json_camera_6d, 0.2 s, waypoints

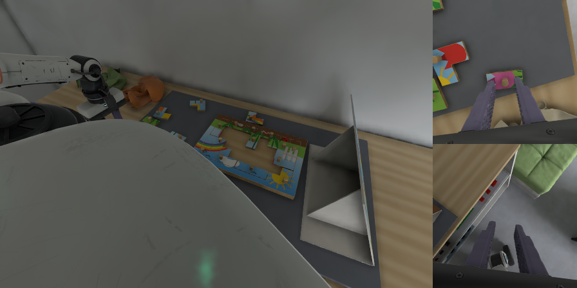R 393 281 102, 25 64 73, 10 73 -68, 34. L -350 -25 730, 0 68 73, -56 61 -57, 34. Base. Head 55 47. Camera 571, 0 -68 -73
{"right": {"position": [0.393, 0.281, 0.102], "rotation": [0.964, -0.237, -0.118, 0.096, 0.730, -0.677], "gripper": 0.034}, "left": {"position": [-0.350, -0.025, 0.730], "rotation": [0.832, 0.407, -0.378, -0.555, 0.609, -0.567], "gripper": 0.034}, "base": [0.000, 0.000, 0.000], "head": [0.961, 0.819]}

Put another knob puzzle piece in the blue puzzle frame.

{"right": {"position": [0.393, 0.281, 0.102], "rotation": [0.964, -0.237, -0.119, 0.096, 0.729, -0.677], "gripper": 0.034}, "left": {"position": [-0.350, -0.025, 0.730], "rotation": [0.832, 0.407, -0.378, -0.555, 0.609, -0.567], "gripper": 0.034}, "base": [0.000, 0.000, 0.000], "head": [0.961, 0.819]}
